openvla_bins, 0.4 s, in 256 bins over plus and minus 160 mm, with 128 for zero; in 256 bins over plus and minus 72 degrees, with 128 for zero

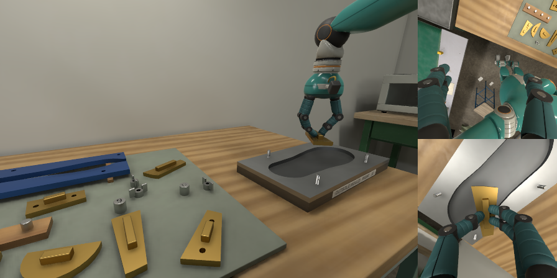R 290 -23 541, 0 96 29, -99 -4 16, 6, tips 0 -14 145, 12 9 146, -12 10 145. L -387 -189 -239, 0 96 28, 70 -20 69, 126, tips 0 75 145, 12 -74 147, -12 -74 147. Base. Head -46 16. Camera 1069, 0 -96 -28

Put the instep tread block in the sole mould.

143 137 120 127 74 112 0 128 128 128 128 128 128 128 128 128 128 128 128 128 128 128 255 128 128 128 128 128 128 128 128 128 128 128 128 128 128
